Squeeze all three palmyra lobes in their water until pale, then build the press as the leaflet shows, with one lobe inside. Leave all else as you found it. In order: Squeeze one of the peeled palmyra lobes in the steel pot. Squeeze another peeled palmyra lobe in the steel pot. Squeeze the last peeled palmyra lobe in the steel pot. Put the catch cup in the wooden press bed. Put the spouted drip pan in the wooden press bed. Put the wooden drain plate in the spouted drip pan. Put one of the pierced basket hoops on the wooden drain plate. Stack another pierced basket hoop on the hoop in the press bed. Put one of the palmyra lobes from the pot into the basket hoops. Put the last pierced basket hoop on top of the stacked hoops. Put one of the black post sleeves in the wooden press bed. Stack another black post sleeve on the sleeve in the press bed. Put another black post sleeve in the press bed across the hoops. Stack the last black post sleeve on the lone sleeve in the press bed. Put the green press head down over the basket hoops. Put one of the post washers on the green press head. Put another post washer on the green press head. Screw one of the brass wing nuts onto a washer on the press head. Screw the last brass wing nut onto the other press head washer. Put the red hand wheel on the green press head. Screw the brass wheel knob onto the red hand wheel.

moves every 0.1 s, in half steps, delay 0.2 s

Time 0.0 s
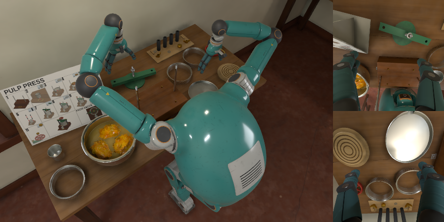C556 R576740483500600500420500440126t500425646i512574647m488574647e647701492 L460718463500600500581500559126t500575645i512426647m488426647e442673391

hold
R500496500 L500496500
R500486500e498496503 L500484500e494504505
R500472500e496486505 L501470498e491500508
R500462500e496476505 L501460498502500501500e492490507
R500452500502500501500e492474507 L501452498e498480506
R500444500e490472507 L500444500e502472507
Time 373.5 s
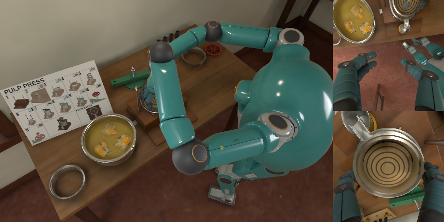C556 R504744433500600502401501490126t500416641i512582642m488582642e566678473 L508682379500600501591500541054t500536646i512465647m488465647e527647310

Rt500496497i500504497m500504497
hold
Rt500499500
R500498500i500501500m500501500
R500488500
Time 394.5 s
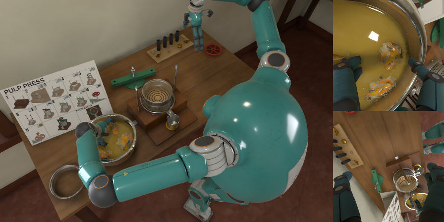C556 R544691477500600500531500405126t500412637i512587639m488587639e613653493 L449760391521585548534448579085t500553646i512451647m488451647e466683299

L501522504i500497499m500496499
L500516500
Lt500498500i500500499
Lt500499500i500501500
Lt500495500i500505500m500503500
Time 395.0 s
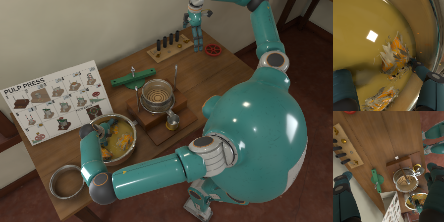C556 R543690476500600500532500405126t500412637i512587639m488587639e613653493 L450764393521585548533448578090t500553645i512446646m488447647e466686301

Li500507501m500505500
Lt500496500
Lm500505500
Lm500505500
Lm500505500
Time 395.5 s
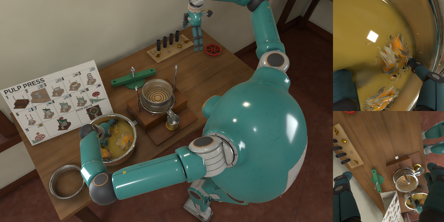C556 R543690476500600500532500405126t500412637i512587639m488587639e613653493 L450764393521585548533448578085t500552645i512448646m488452647e466686301

Lt500501500i500505500m500505500
Li500501500
Lm500505500
Lm500505500
hold
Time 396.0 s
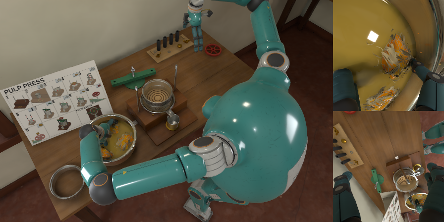C556 R543690476500600500532500405126t500412637i512587639m488587639e613653493 L449764393521585548533448578085t500554645i512449646m488455647e466685301

hold
hold
Lm500505500
hold
Lt500491500i500505500
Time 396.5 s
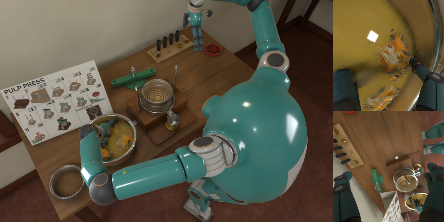C556 R543690476500600500532500405126t500412637i512587639m488587639e613653493 L449764393521585548533448578084t500554645i512449647m488456647e466686301

Lt500478499i500514500m500513499
Lt500467497i500523499m500522497
Lt500465495i500526498m500525496
Li500526497
Lt500468494i500526497m500524496
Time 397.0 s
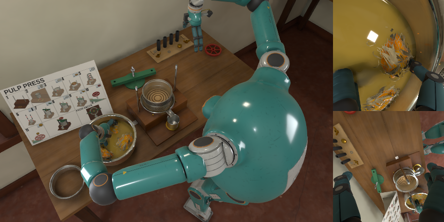C556 R543690476500600500532500405126t500412637i512587639m488587639e613653493 L449764392521585548533447578074t500547646i512452647m488459647e466686301

Lt500468493i500527496m500525495
Lt500468493
Lt500468493m500525495
L500498500t500468493i500527496
L496486493t500468493m500525495
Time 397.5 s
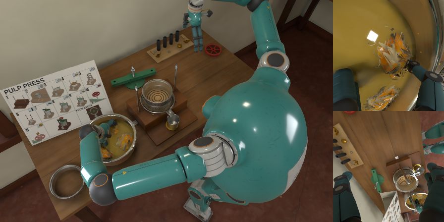C556 R543690476500600500532500405126t500412637i512587639m488587639e613653493 L449764392521585548533447578070t500544645i512454646m488461646e466686301

L490470484
L489460477
L490456476
L493452482503500500500t500468493i500527497
L494450486500502500500
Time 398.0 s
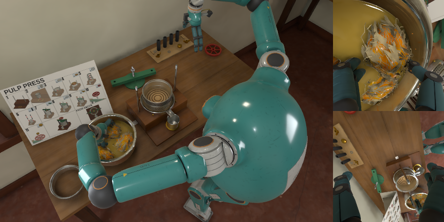C556 R543690476500600500532500405126t500412637i512587639m488587639e613653493 L447756388521585548533447578069t500544645i512454646m488462646e467681297

L499448493486502506500t500468493i500527496m500525495e500460503
L503448500472500511500
L506440506463500517500
L510436507459500518500
L510430510459500518500
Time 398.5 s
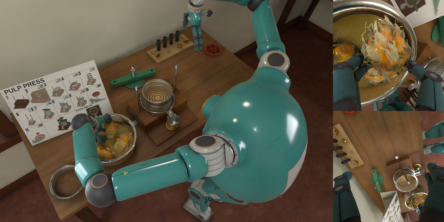C556 R543690476500600500531500405126t500412637i512587639m488587639e613653493 L447743386515593533537464585068t500543645i512455646m488462646e466672299

L510434510460498517500i500527496
L510448507469498514500
L506460506477500511500
L504480501486500506500i500527496
L501492501496500501500
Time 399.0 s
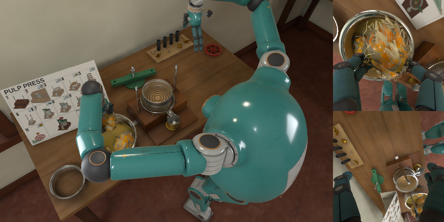C556 R543690476500600500532500405126t500412637i512587639m488587639e613653493 L449728388501600503540497592067t500543645i512455647m488463646e464664313

hold
hold
L500498500
hold
hold
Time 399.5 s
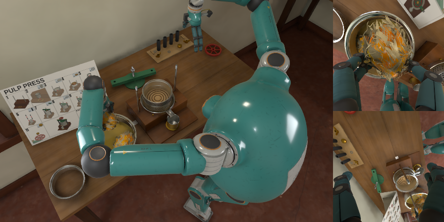C556 R543690476500600500532500405126t500412637i512587639m488587639e613653493 L449728388500600501540499592067t500543645i512456647m488463646e464663314

hold
hold
L500500500
hold
hold
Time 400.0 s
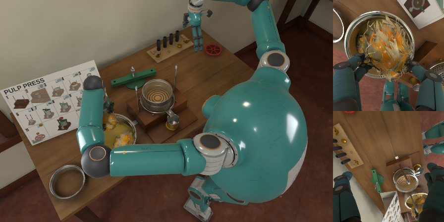C556 R543690476500600500532500405126t500412637i512587639m488587639e614653493 L449728388500600501540499592067t500543645i512456647m488463646e464664314

hold
hold
hold
hold
hold
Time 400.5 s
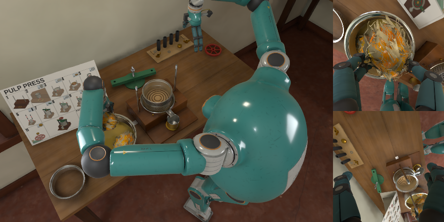C556 R543690476500600500532500405126t500412637i512587639m488587639e614653493 L449728388500600501540499592067t500543645i512456647m488464646e464664314

hold
hold
L523484500500508500500
L548470500500518500500
L571454500501526501500
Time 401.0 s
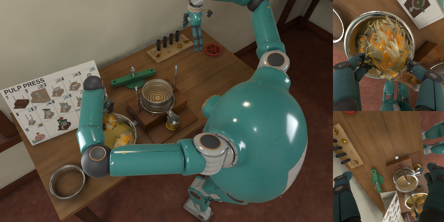C556 R543690476500600500532500405126t500412637i512587639m488587639e614653493 L451727388501600501542499591066t500543645i512456647m488464646e464663313

L583446499499530501500e506470494
L591442500500532500500e507464499
L592444502500534500500
L592442502500538500500t500468493
L595446505499540499500
